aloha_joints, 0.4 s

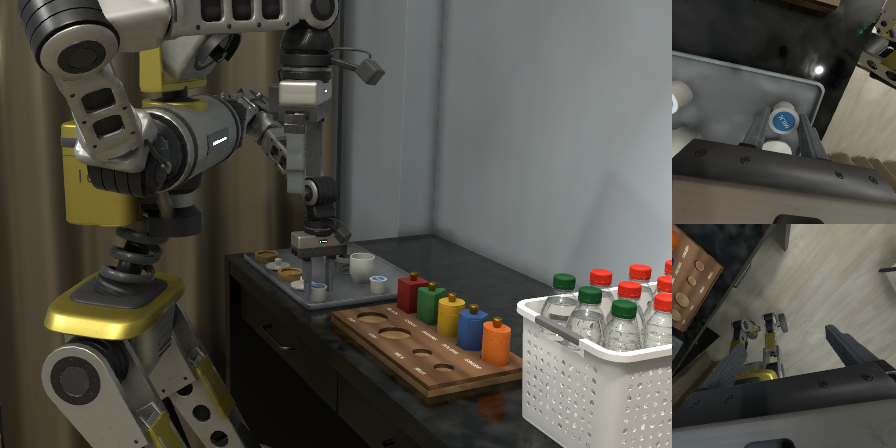R joints -8 125 37 119 -46 93 -135, 304 -265 391, 0 0 -100, 0 -100 0, 110. L joints 81 98 -120 134 -118 62 -16, 220 363 33, 0 0 -100, -85 -53 0, 38. Torso joints 375. Base. Camera 485 -1259 576, -14 96 -24, 99 14 2
[1.417, 1.712, -2.101, 2.333, -2.066, 1.078, -0.271, 0.35, -0.135, 2.190, 0.653, 2.082, -0.809, 1.623, -2.356, 1.00, 0.375, 0.000, 0.000, 0.000]

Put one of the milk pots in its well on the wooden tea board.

[1.455, 1.677, -2.021, 2.383, -1.993, 1.185, -0.256, 0.31, -0.138, 2.191, 0.653, 2.080, -0.810, 1.622, -2.357, 1.00, 0.375, 0.000, 0.000, 0.000]
